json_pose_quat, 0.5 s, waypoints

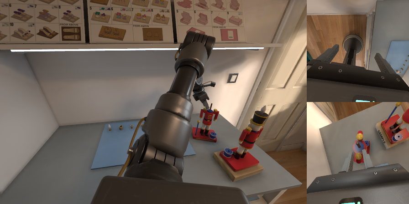R -229 -785 255, -53 -6 -85, -12 99 0, 28. L 456 -24 504, 0 0 -100, 0 -100 0, 110. Base. Head -85 28. Camera 58 -92 636, 8 -88 -47, -100 -9 0
{"right": {"position": [-0.229, -0.785, 0.255], "rotation": [0.274, 0.056, -0.960, 0.014], "gripper": 0.028}, "left": {"position": [0.456, -0.024, 0.504], "rotation": [0.001, -1.000, -0.001, 0.000], "gripper": 0.110}, "base": [0.000, 0.000, 0.000], "head": [-1.484, 0.485]}

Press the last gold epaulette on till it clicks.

{"right": {"position": [-0.229, -0.785, 0.258], "rotation": [0.278, 0.056, -0.959, 0.014], "gripper": 0.000}}
